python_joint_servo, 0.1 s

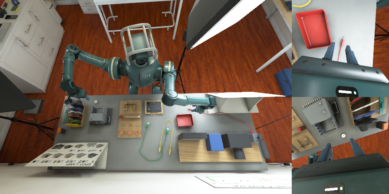R joints 4 123 13 106 127 -96 21, 340 -396 238, 0 0 -100, 0 -100 0, 60. L joints 119 -4 102 113 59 88 -22, 274 447 88, -6 -30 -95, -98 20 0, 35. Torso joints 254. Base. Camera 648 152 1143, -38 -9 -92, -13 99 -4
right.servo_j([0.073, 2.149, 0.231, 1.852, 2.212, -1.674, 0.363])
right.gripper.move(0.060)
left.servo_j([2.074, -0.078, 1.782, 1.967, 1.032, 1.531, -0.376])
left.gripper.move(0.035)
torso.move(0.254)
base.move(0.000, 0.000, 0.000)

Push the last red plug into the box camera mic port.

right.servo_j([0.073, 2.148, 0.230, 1.853, 2.211, -1.673, 0.363])
left.servo_j([2.066, -0.067, 1.803, 1.996, 1.037, 1.491, -0.435])
